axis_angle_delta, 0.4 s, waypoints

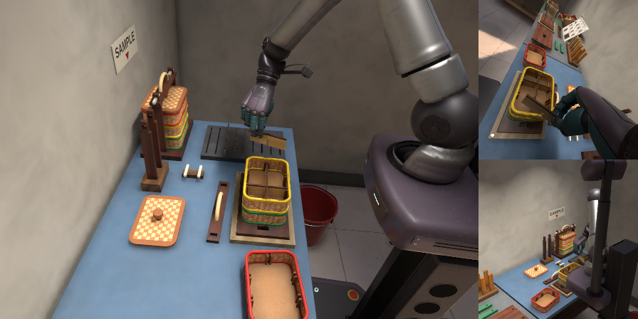R 401 -215 203, -2 0 -100, 30 95 -1, 0, tips 15 42 124, 22 56 125, 5 56 124, -10 40 66, -21 39 59. Base. Camera 398 548 717, 6 -77 -63, -99 -13 6

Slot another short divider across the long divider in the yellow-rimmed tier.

position: -0.7 7.1 -0.7; rotation: 0.01 0.02 1.00 19.9; gripper: 0.0; thumb: 0.0 1.0 -0.4; index: -0.1 -0.5 -0.1; middle: 0.0 -0.3 -0.2; ring: 0.0 -0.1 0.1; little: 0.0 0.0 0.0
base: 0.0 -0.1 0.0
